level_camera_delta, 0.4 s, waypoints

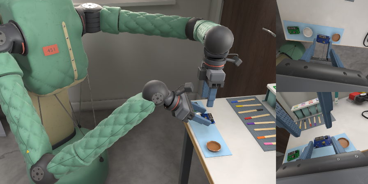R 236 579 721, 87 50 3, 3 0 -100, 59. L 238 507 729, -3 100 -7, 4 -7 -100, 54. Camera 658, 0 55 84, 100 0 0

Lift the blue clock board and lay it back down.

R509539499501500499490 L510456539467500510506
